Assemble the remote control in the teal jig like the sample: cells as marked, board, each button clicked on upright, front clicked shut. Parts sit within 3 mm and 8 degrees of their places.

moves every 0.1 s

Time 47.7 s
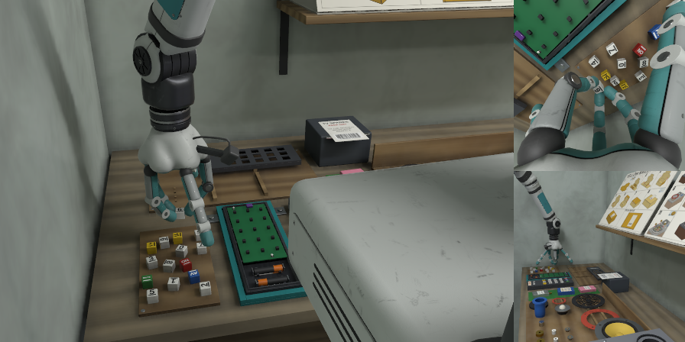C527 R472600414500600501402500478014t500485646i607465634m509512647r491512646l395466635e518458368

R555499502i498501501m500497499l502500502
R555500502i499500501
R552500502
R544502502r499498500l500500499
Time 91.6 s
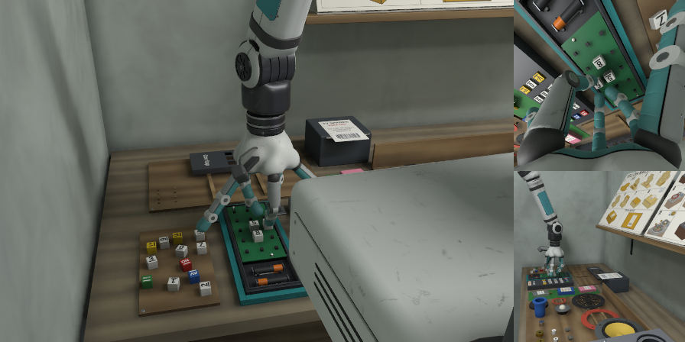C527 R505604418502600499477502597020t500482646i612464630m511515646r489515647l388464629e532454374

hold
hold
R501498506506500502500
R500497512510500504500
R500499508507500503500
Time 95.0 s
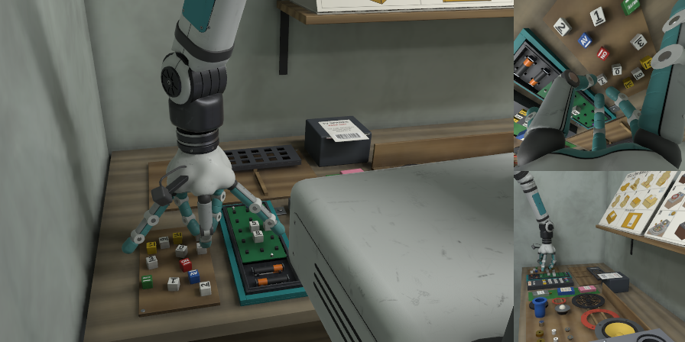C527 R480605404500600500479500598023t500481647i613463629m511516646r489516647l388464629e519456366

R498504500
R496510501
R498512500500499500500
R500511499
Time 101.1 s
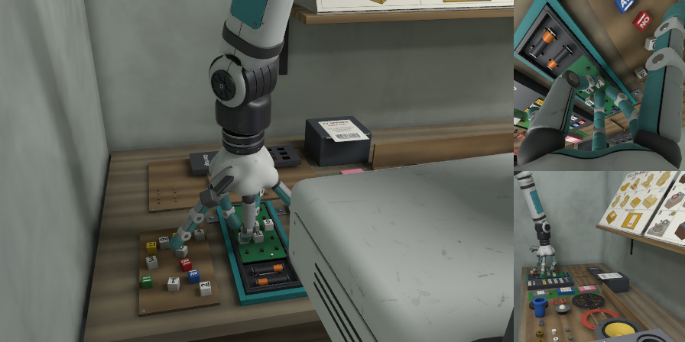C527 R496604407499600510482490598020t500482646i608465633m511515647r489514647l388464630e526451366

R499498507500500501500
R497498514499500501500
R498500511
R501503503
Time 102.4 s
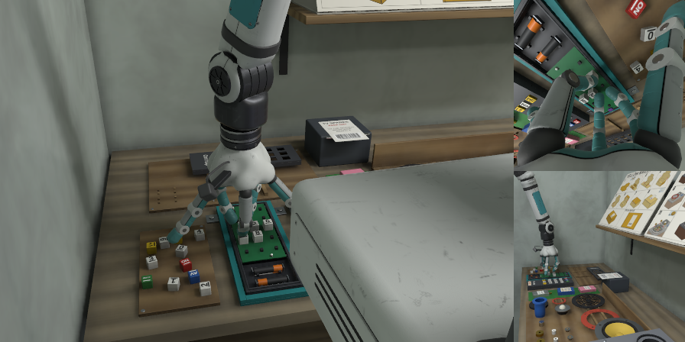C527 R494605411498600508482491598021t500483646i608465633m511516647r489515647l388464630e526453368

R499491496500503500500t500492504
R495489492500508500500t500496501r500501500
R487491486499519500500t500503498
R481495481498529500500t500505498
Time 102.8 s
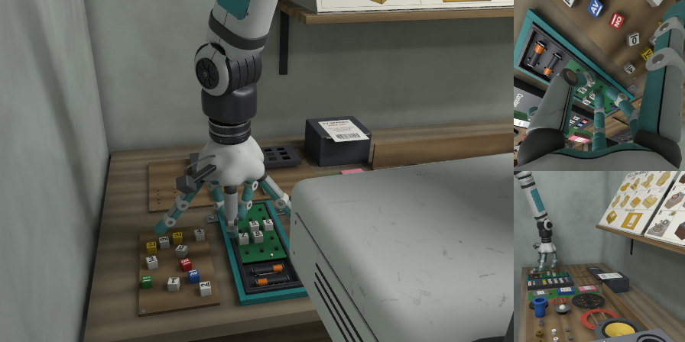C527 R491601408500600508497492600026t500476649i608465633m511516647r489516647l388464630e526450365

R479497481497535501500t500505498
R481499482497537501500
R482499482497538501500
R481500482498538502500
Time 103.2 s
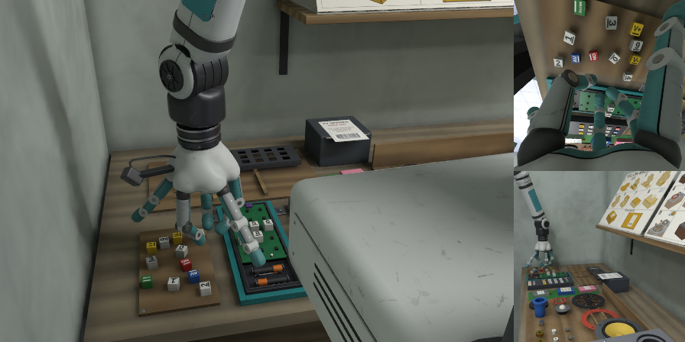C527 R481601399502600502556497582023t500481647i608465633m511516647r489516647l388464630e521451361

R481502481498535502500
R482505482498530502500
R488508488499519502500
R495509494500509501500
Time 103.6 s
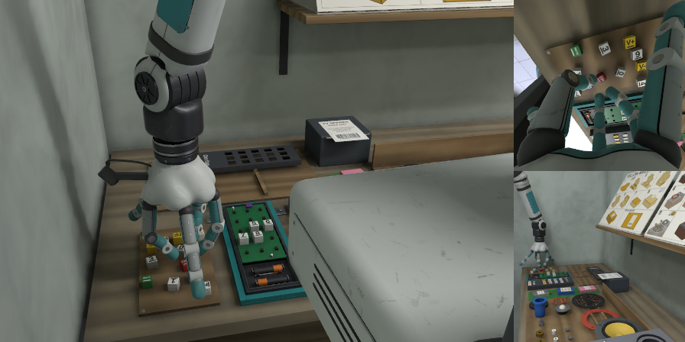C527 R474604392500600500583500556023t500481647i608465633m511516647r489516647l388464630e516453359

R499506498
R501501499
hold
hold
hold
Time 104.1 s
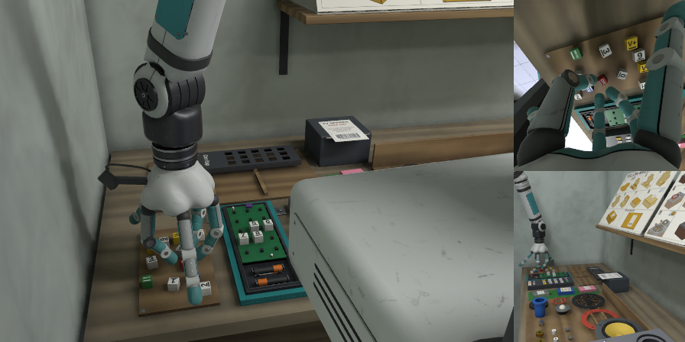C527 R474605392500600500584500555023t500481647i608465633m511516647r489516647l388464630e515454359

hold
hold
R501494500500494501500
R500490500500486501500
R499491500500475500500
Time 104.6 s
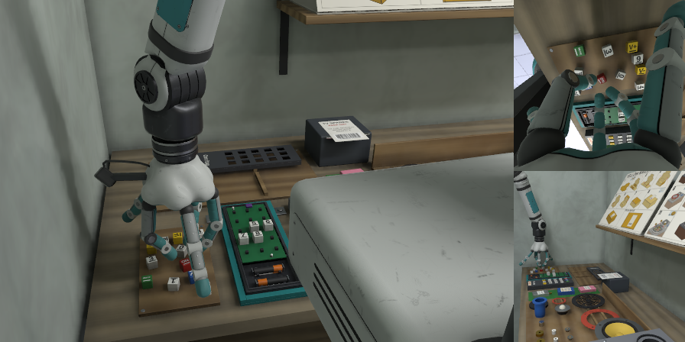C527 R474603392499600500578500563023t500481647i608465633m511516647r489516647l388464630e516453359

R499495500500464500500
R498497500500460500500
R498497500500459500500
R498498500500459500500
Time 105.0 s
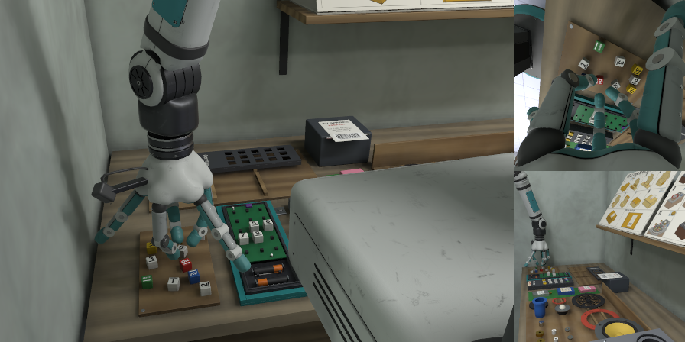C527 R472601392500600500522500598023t500481647i608465633m511516647r489516647l388464630e516453358

R499498501500459500500
R499498501500459500500
R499498500501459500500
R498499500501459500500
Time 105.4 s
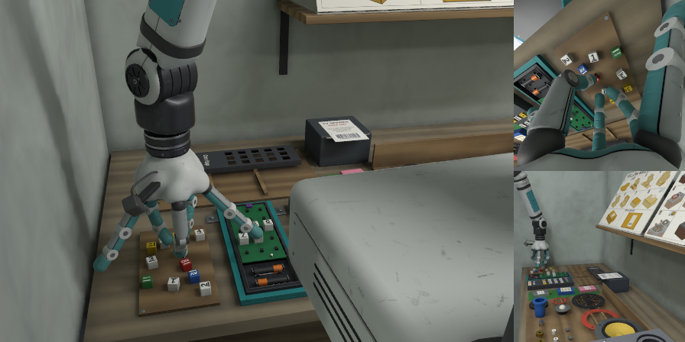C527 R471601393500600500460500592023t500481647i608465633m511516647r489516647l388464630e516453358

R498499500500459500500
R499499500500460500500
R499498500500460500500
R498498500500459500500
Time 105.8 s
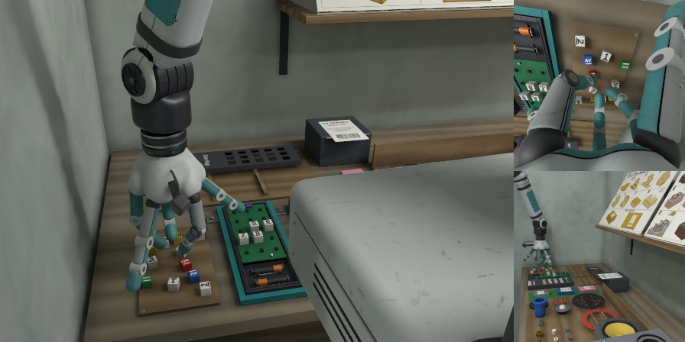C527 R470601393500600500418500557023t500481647i608465633m511516647r489516647l388464630e515453358

R498499500500459500500
R498499501500459500500
R498499501500459500500
R498499500500459500500
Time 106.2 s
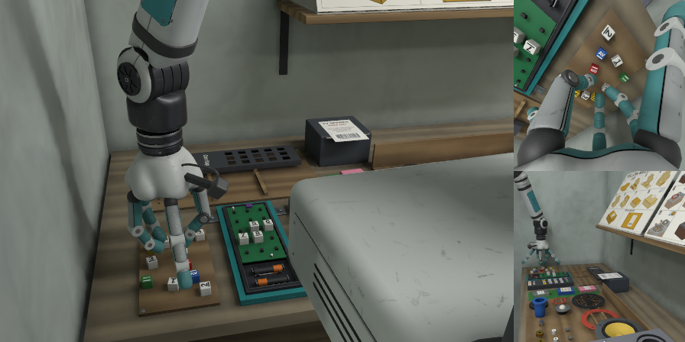C527 R469601394500600500401500490023t500481647i608465633m511516647r489516647l388464630e515454359

R495499501500462501500
R486500505500475501500
R478503507500489500500
R483508505
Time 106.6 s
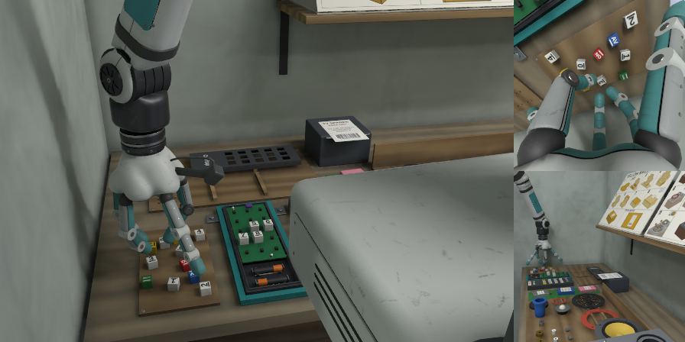C527 R461602396500600499409500459023t500481647i608465633m511516647r489516647l388464630e512457359

R493510502
R499506500
hold
R501499500
hold
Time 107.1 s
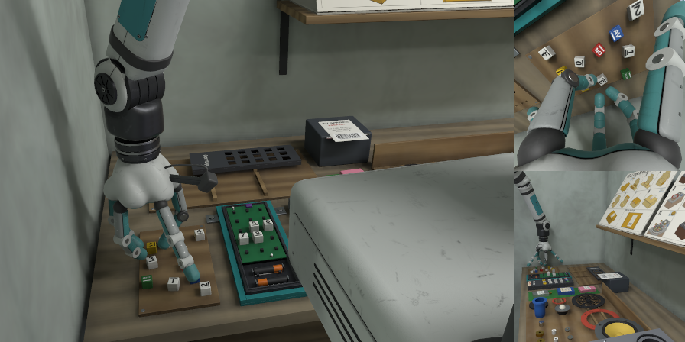C527 R460605396500600499409500459023t500481647i608465633m511516647r489516647l388464630e510460361

hold
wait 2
R501504496501499500500
R501510494
R501512495
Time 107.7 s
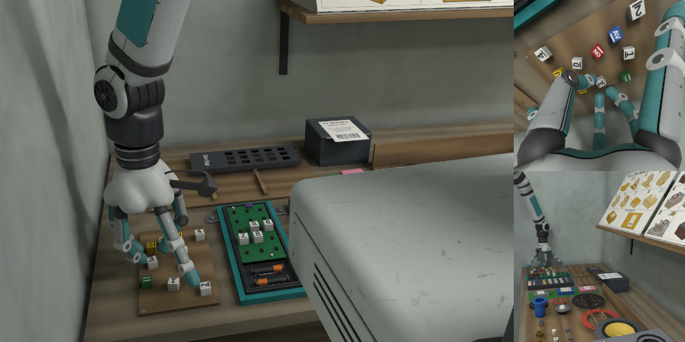C527 R460607395500600500409500458023t500481647i608465633m511516647r489516647l388464630e509461360

R501511498
R501506499
hold
hold
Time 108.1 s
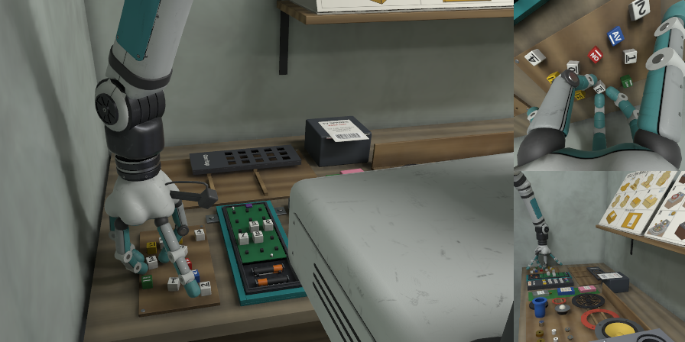C527 R460610395500600500409500458023t500481647i608465633m511516647r489516647l388464630e507463361

hold
Rt500502500i504498496m499498500r501498500l499500499
Rt500505500m497495500r503495500
Rt500505500
Rt500505500m497495500r504495500
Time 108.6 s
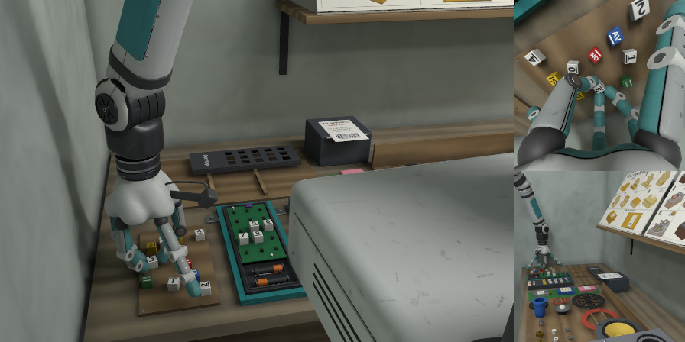C527 R460610395500600500409500458016t500484647i610464632m509513647r491513647l389464631e507463361

Rt500502499m499498499r501498499
Rt500504498i501500499m498497498r502497498l500499500
R501498499i500501500l501500501
R501492500i499501501l502500502
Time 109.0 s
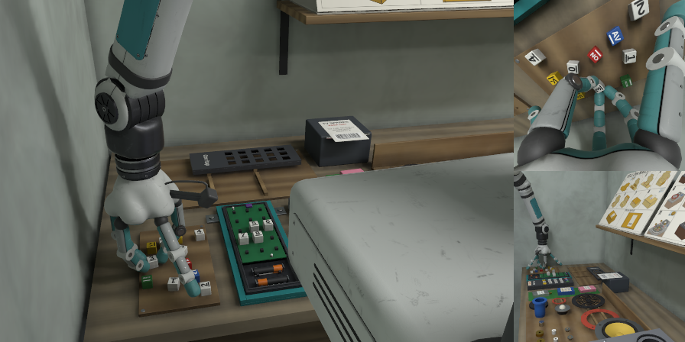C527 R460610395500600500409500458014t500484647i608465634m509512647r491512647l390464632e507463361

R503484501l502501502
R512478506500501500500
R522478513500502500500
R534484521500504500500
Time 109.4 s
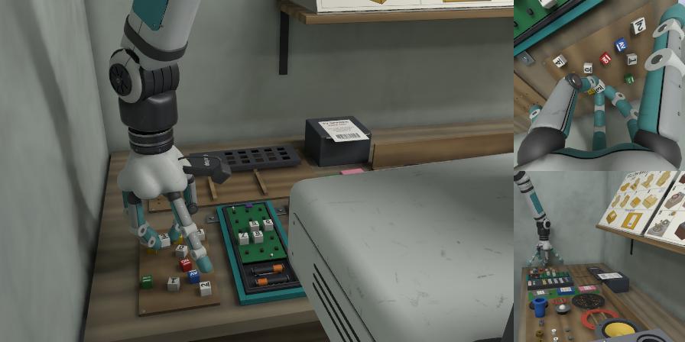C527 R467601399500600500408500460014t500485647i607466635m509512647r492512647l391465633e513457361

R543491527500507500500i501500499l501500501
R547496530500508500500
R548499530500508500500
R548500529500507500500
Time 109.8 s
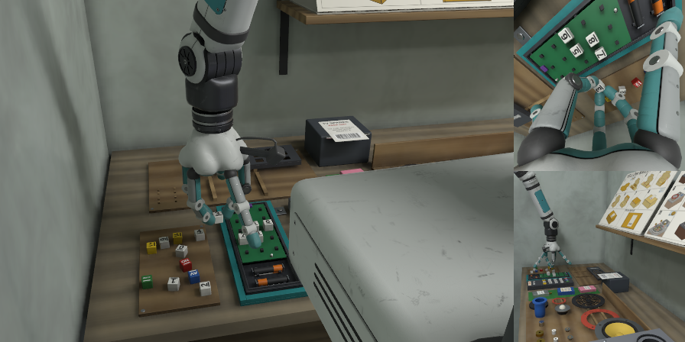C527 R485600411499600500404499470014t500485647i605466636m508512647r492512647l392465634e524454368

R546500528500507499500
R540502524501505499500
R531505519501503500500m500498499r500497499
R519508511500502500500
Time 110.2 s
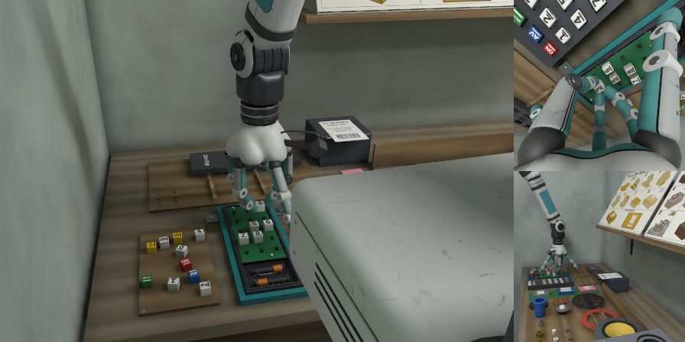C527 R502602423499600500402499478014t500485647i604466637m509512647r492512647l392465634e532454374

R508510505
R503507501
hold
hold
hold
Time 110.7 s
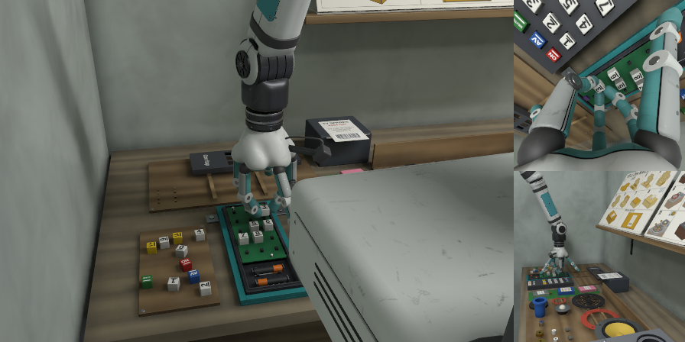C527 R504605424500600500402500479014t500485647i604466637m509512647r491512647l392465634e532456377

hold
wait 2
R501501500499502498500
R500503501498504497500
R500503501
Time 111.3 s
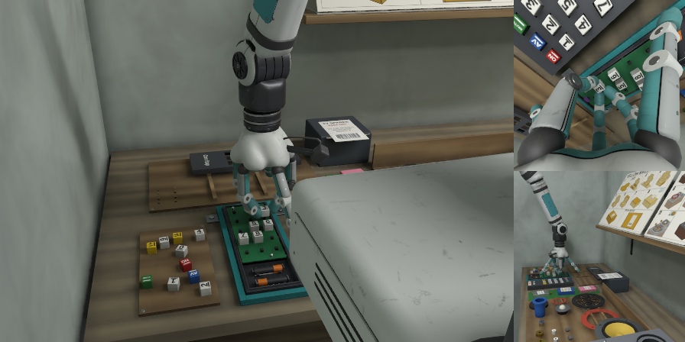C527 R504605424502600499402501481014t500485647i604466637m509512647r491512647l392465634e531458377

R501503499
R501502499
R501502499
hold
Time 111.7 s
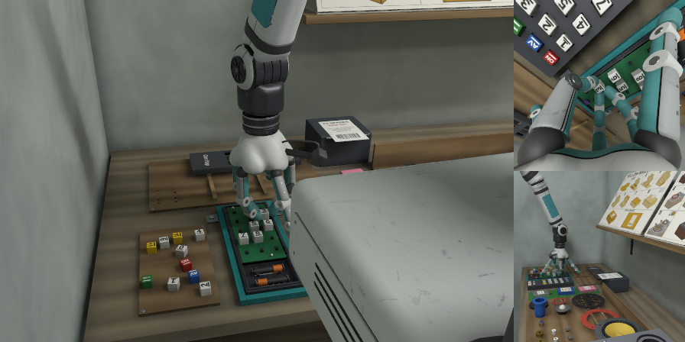C527 R504607424502600498402502482014t500485647i604466637m509512647r491512647l392465634e531459378

hold
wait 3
Rt500502498i502499499m500499499r500499499
Rt500501500i501500500m500499500r500499500
Rt500499500m500501500r500501500
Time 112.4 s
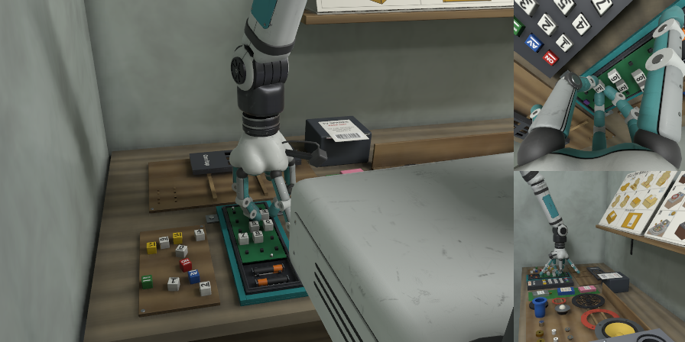C527 R504607424502600498402502482015t500484648i606466636m509513647r491512647l392465634e531459378

Rm501501500r499501500
Rt500499500m501501500r499501500
Rt500499500m501501500r499501500
Rt500497500m502502500r498502500
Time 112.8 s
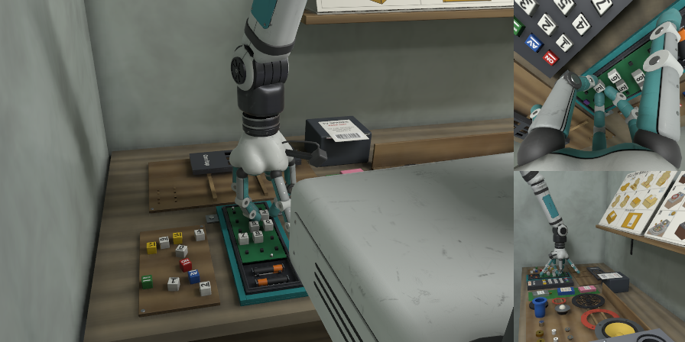C527 R504607424502600498402502482018t500482648i604467637m510514647r490514647l392465634e531459378

Rt500498500i504498497l498499498
Rt500500499i505498496m501501500l496499497
Ri505498496l496499496
R501498499i505498495r500500499
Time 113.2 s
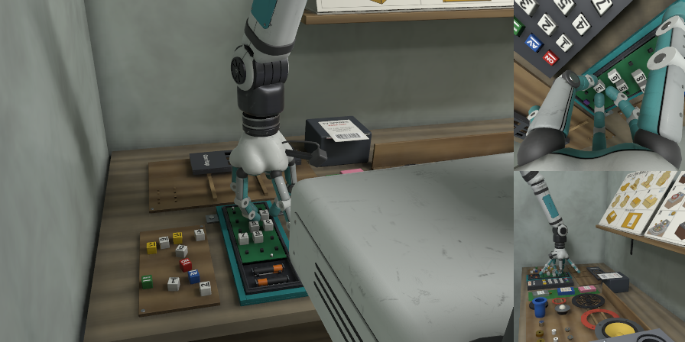C527 R504607424502600498402502482021t500482647i608465633m511515647r489515647l390464631e531459378

R501497499i505498496l497499497
R501494500
R501490500
R501491499
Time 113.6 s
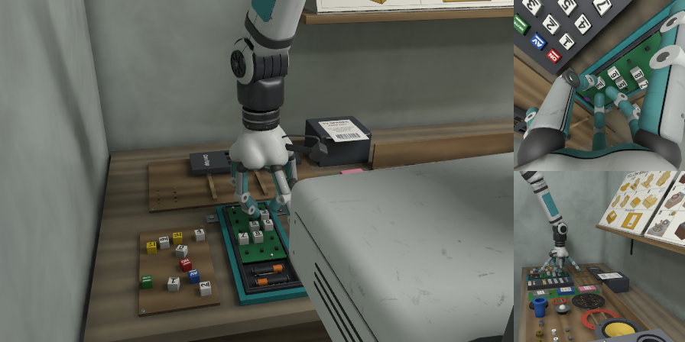C527 R503604425502600498402502482021t500482647i612464630m511515647r489515646l387463629e531457377

Ri501500499
hold
R501499500i502499498
hold
Ri502499498
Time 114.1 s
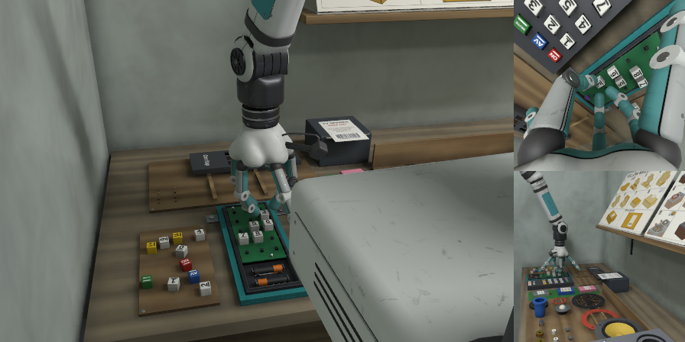C527 R503604425502600498402502482021t500482647i612463630m511515647r489515646l387463629e532457377

hold
hold
R495498497500500506500
R490498495500500511500
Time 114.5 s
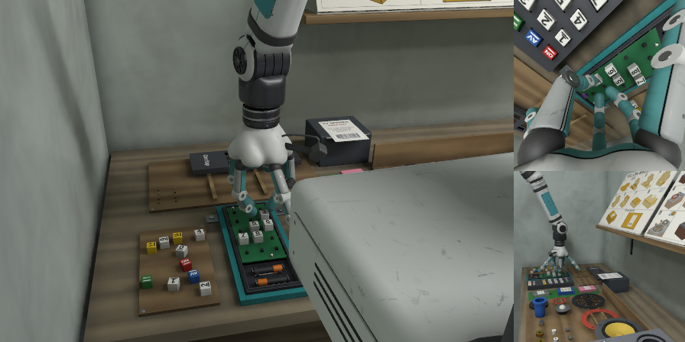C527 R502604424499600498402499482021t500482647i613463629m511515647r489515646l387463629e532456377

R493500497500501508500
R498503499
R501505500500500501500
R501507499
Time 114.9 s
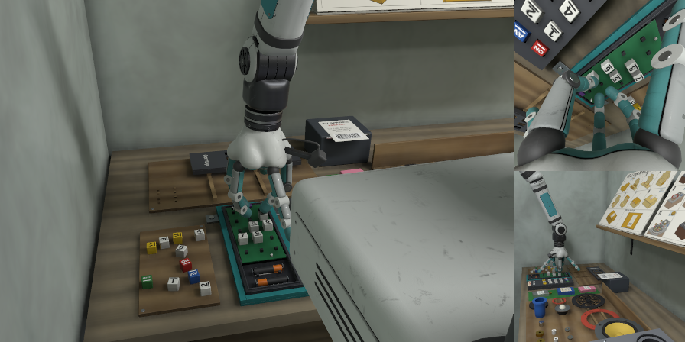C527 R500605423492600498402492483019t500484645i613463629m511515647r489515646l387463629e533456377

R501506499
Rt500497502
R500505499t500496503
Rt500495503
R500504499t500493504m500501500
R500499499t500492504r499501500
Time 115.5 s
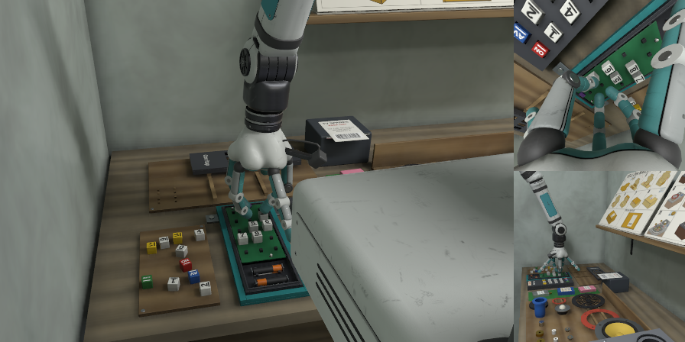C527 R500605423492600498402492483019t500485645i613463629m511515647r489515646l387463629e533457377

R499494499t500491504
R498490496500499501500t500492503
R495489492500498500500t500498501
R488492484500496499500t500503499
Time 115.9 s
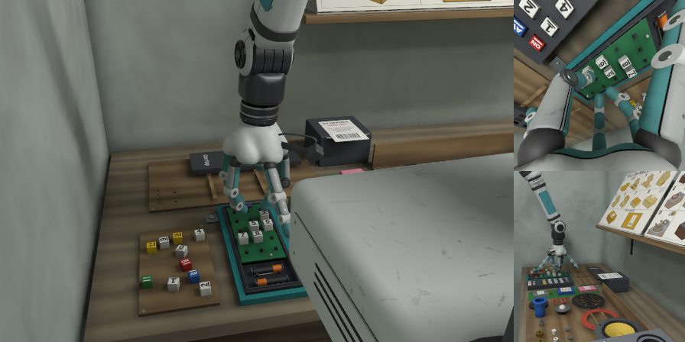C527 R498601421492600498402492481026t500477649i613463629m511516647r488516646l387463629e533454375

R480495477501492499500t500504498
R473497471501488498500
R468498466501485497500
R467499464501484497500
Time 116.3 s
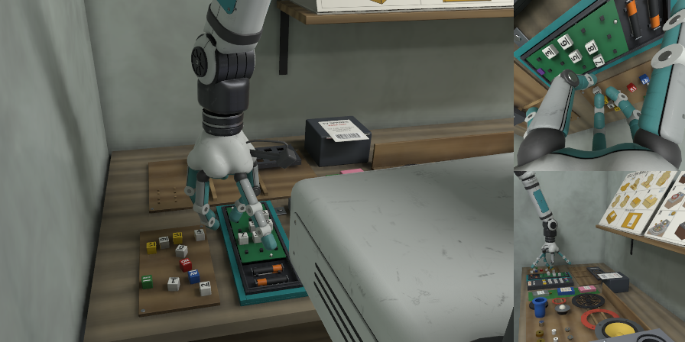C527 R485601407497600499408496462023t500480647i613463629m511516647r488516646l387463629e525452368

R468501465501485497500
R473503471501488498500
R479504477501492499500
R489507486500496500500
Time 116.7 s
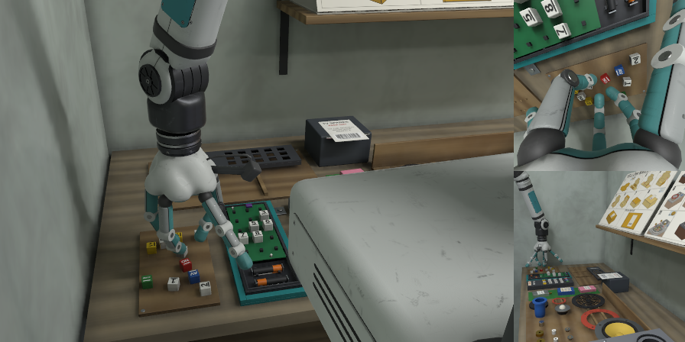C527 R474602396500600500415500447023t500480647i613463629m511516647r488516646l387463629e517453361

R496509494500498500500
R500506498
hold
hold
hold
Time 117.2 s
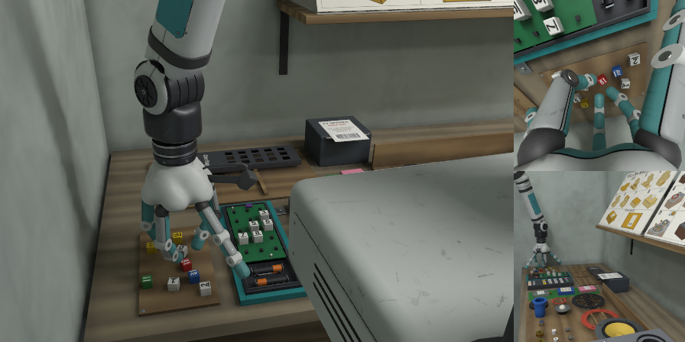C527 R473605395500600500415500447023t500480647i613463629m511516647r488516646l387463629e515455361

R501499500
hold
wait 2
R501504497
R501510494
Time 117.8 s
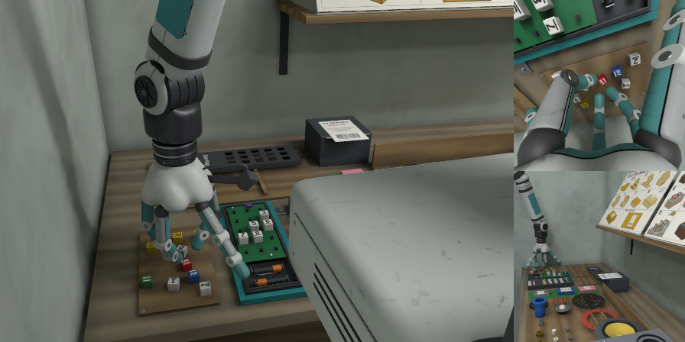C527 R473606395500600500415500447023t500480647i613463629m511516647r488516646l387463629e515456361

R501512495
R501510498
R501506500
R501501500
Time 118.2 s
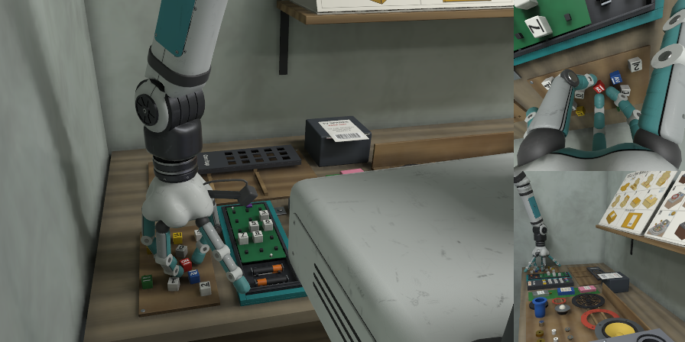C527 R473611394500600500415500447023t500480647i613463629m511516647r488516646l387463629e512459362

hold
hold
Rt500502500m499497499r501499500
Rt500505500m497495499r503497500
Rt500505500m497495500
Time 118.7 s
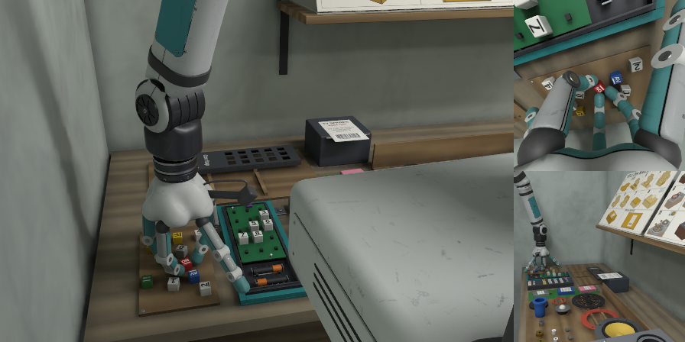C527 R473610394500600500415500447018t500483647i613463629m509513647r490514647l387463629e512459362

Rt500505500m497496500r503496500
Rt500501500m500500499r503496500
Rt500502499m499498499r500499500
Rt500504497i498501501m497496498r501498498l502501502
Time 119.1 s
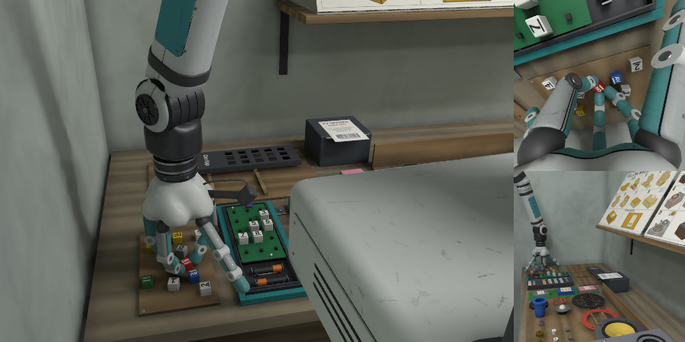C527 R473610394500600500415500447015t500484647i613463629m509512647r491513647l387463629e513459362

Ri497501503l505502504
R501498499t500504498i496501503m498497498l506502505
R501491499i494502505l505502504
R502484501
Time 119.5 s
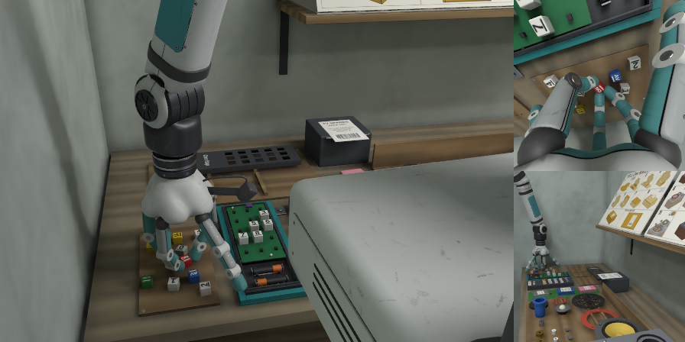C527 R473608394500600500415500447014t500485647i607465634m508512647r491513646l393466634e513458362

R507479510500502500500i496502503m499497499l503501503
R512478522499506500500
R519484535500511500500
R524492544500514500500
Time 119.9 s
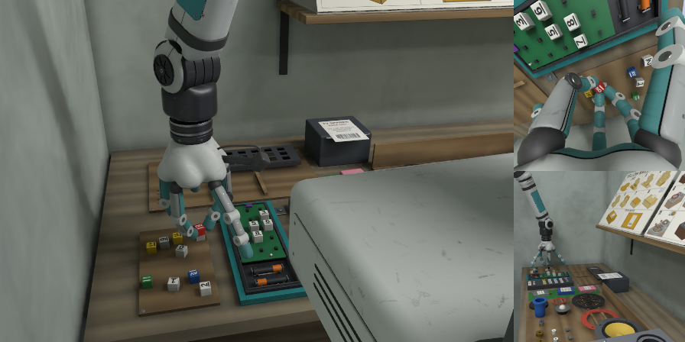C527 R478601403500600500411500455014t500485647i604467636m509512647r491513646l395466636e520454364

R525497548500515500500
R524500547500515500500l499500499
R522502540500512500500
R518505531501508500500
